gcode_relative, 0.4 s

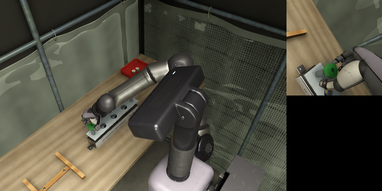R 490 -37 128, -1 0 -100, 98 21 -1, 27, tips 12 12 105, 12 66 105, 5 36 62, -8 34 55. Base. Camera -101 347 977, 44 -55 -71, -79 -62 -1

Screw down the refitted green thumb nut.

G91 G1 X0.2 Y-0.9 Z0.3 A-0.3 B-0.1 C38.8 S26.9
